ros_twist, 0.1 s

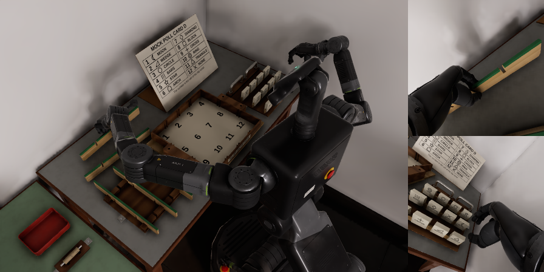R 402 -525 159, 24 5 -97, 95 19 25, 30, tips 15 24 124, 24 70 125, 6 69 125, -10 40 66, -22 39 60. L 702 314 38, 0 0 -100, -98 -20 0, 1, tips 15 -38 124, 23 -55 125, 6 -55 125, -10 -40 60, -21 -40 54. Base. Camera -261 634 1150, 48 -42 -77, -66 -75 1

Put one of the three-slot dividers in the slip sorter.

right_twist: {linear: {x: 0.000, y: 0.000, z: 0.000}, angular: {x: 0.00, y: 0.00, z: 0.00}}
right_gripper: {position: 0.030}
right_thumb: {thumb_x: 0.000, thumb_y: 0.000, thumb_z: 0.000}
right_index: {index_x: 0.000, index_y: 0.000, index_z: 0.000}
right_middle: {middle_x: 0.000, middle_y: 0.000, middle_z: 0.000}
right_ring: {ring_x: 0.000, ring_y: 0.000, ring_z: 0.000}
right_little: {little_x: 0.000, little_y: 0.000, little_z: 0.000}
left_twist: {linear: {x: -0.093, y: -0.141, z: 0.120}, angular: {x: 0.00, y: 0.00, z: 0.00}}
left_gripper: {position: 0.000}
left_thumb: {thumb_x: 0.000, thumb_y: 0.000, thumb_z: 0.000}
left_index: {index_x: 0.000, index_y: 0.000, index_z: 0.000}
left_middle: {middle_x: 0.000, middle_y: 0.000, middle_z: 0.000}
left_ring: {ring_x: 0.000, ring_y: 0.000, ring_z: 0.000}
left_little: {little_x: 0.000, little_y: 0.000, little_z: 0.000}
cmd_vel: {linear: {x: 0.000, y: 0.000}, angular: {z: 0.00}}
